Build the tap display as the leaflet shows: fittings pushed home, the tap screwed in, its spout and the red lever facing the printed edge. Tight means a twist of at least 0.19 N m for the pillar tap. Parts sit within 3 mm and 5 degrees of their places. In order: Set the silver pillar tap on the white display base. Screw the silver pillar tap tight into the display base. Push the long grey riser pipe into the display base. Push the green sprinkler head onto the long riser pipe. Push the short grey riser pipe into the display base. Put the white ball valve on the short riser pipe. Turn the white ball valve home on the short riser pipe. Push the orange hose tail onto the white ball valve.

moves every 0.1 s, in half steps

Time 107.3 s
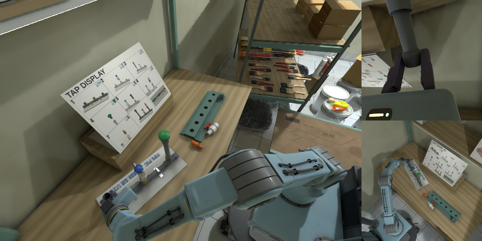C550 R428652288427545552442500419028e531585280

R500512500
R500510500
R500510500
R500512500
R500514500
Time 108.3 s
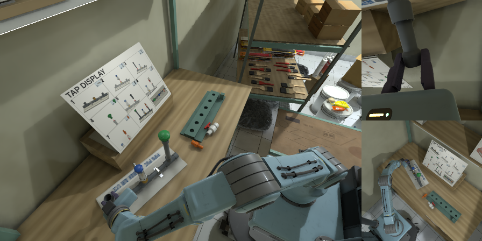C550 R428655288427544552442500419028e531587279

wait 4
R500500500498500499500
R500498500
hold
hold
R500498500498500499515
R500500500
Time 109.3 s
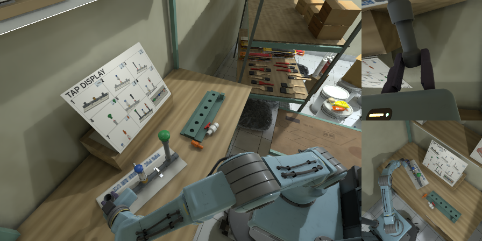C550 R428655288427544552442500419028e531587280

R497500498
R498502493
R512494484
R531484478
R547482490499506494500
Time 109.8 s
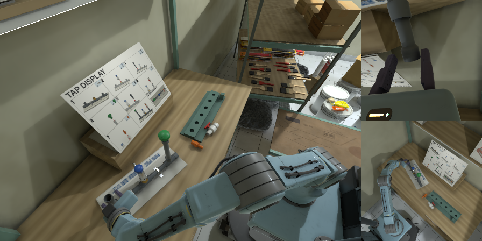C550 R430653286427544552442499419043e533584278

R557488507497512490500
R574494528496518485500
R594498545494526478494
R609500558490532473500
R613504566487536468500
